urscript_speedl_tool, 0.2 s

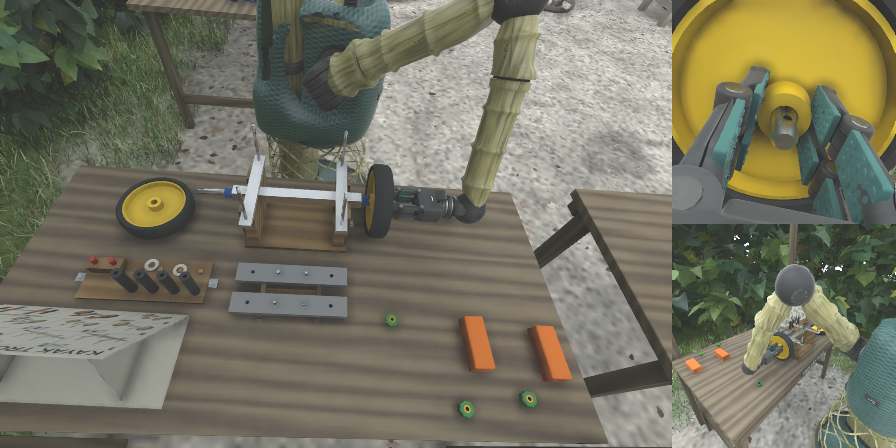R 186 656 539, -100 -1 2, 2 0 100, 33. Base. Camera 768, 6 82 57, 100 -8 0

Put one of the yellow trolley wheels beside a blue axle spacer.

speedl(in_tool([0.004, 0.000, 0.010, 0.00, 0.00, 0.00]), a=5)
rq_move(208)
set_base([0.000, 0.000, 0.00])
